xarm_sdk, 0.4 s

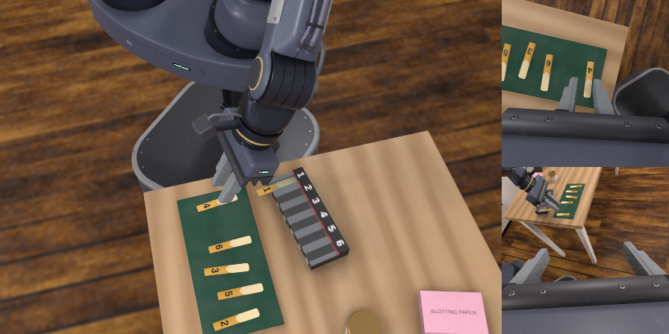R 413 -50 273, 26 73 -63, 89 -44 -14, 110. L 417 331 55, 35 -26 -90, -59 -80 0, 22. Camera 753 631 781, -45 -33 -83, -53 85 -5
right.set_servo_cartesian([412.6, -50.5, 272.6, -167.9, -50.0, 54.5])
right.set_gripper_position(850)
left.set_servo_cartesian([417.0, 331.0, 54.8, 179.9, -26.2, -36.4])
left.set_gripper_position(169)

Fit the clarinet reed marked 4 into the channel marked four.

right.set_servo_cartesian([412.9, -50.4, 272.5, -167.9, -50.1, 54.6])
left.set_servo_cartesian([442.1, 301.7, 37.5, 179.9, -28.9, -37.4])
